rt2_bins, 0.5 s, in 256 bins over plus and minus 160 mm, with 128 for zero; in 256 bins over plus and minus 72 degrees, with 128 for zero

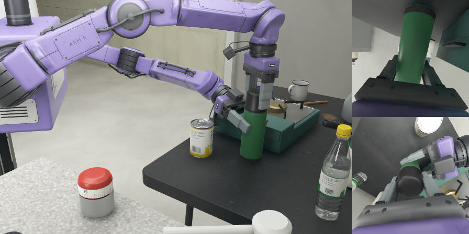R 665 -177 785, 0 0 -100, -18 98 0, 59. L 664 -179 715, 41 -86 -28, 90 43 -1, 58. Camera 312 -1014 1118, 14 91 -40, 99 -15 0

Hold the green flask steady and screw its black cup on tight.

0 128 128 128 128 128 124 121 128 128 127 128 128 128 121
